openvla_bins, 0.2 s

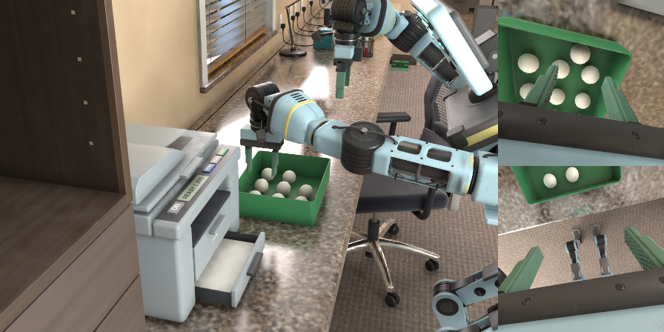R 256 -214 1478, 0 90 43, 28 -41 87, 110. L 36 9 1500, 0 90 43, -96 -12 26, 60. Camera 791, 0 -90 -43

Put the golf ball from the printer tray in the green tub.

128 128 128 128 128 128 255 128 113 121 128 128 128 138
